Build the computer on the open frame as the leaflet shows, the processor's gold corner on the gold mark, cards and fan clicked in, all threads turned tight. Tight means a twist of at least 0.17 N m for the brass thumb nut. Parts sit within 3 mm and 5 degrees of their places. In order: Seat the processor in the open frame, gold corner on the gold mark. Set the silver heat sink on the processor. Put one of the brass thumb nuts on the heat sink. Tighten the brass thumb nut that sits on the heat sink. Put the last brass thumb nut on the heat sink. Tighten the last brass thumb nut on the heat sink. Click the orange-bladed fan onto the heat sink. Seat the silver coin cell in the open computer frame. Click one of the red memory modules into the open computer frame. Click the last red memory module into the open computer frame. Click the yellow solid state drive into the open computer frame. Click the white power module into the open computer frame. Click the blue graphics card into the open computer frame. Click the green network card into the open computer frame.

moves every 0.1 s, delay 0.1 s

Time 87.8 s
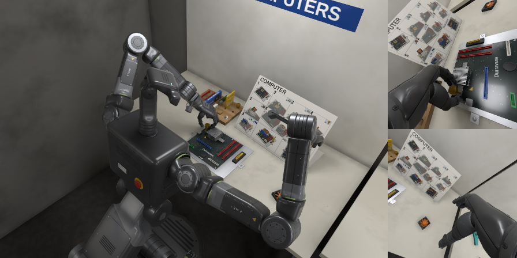C544 R591694428500600500569500573096t515488623i521606624m504606625r487607622l472604602e564705362 L518761531499600500400499505034t515478624i524429625m506428625r490460566l479461560e436665554

L500499501500462500500e507528516
L500499500501453499500
L500499500501448499500e539498487
L500499499501445499500
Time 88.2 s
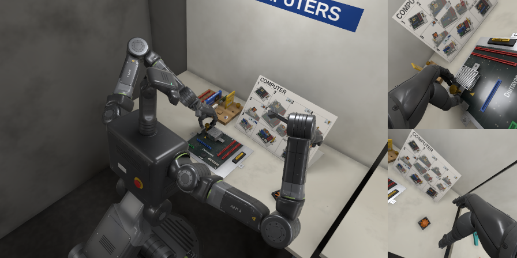C544 R591694429500600500569500573096t515488623i521606624m504606625r487607622l472604602e564705362 L518761531499600500410499457034t515478624i524429625m506428625r490460566l479461560e438674559

L499499500500445500500e548494474
L499499500500444500500e546506479
L499499501500444501500
L498501500500445501500t500496500i500504500m500505500
